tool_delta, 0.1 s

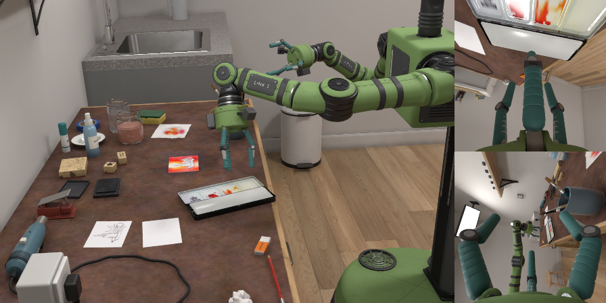R 135 462 1775, -81 -1 -59, -38 78 50, 102. L -4 578 1242, 5 85 -52, 56 40 72, 66. Camera 683, -2 40 92, 100 4 0

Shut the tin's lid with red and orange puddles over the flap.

R500500500500500500500 L523518503491509502500
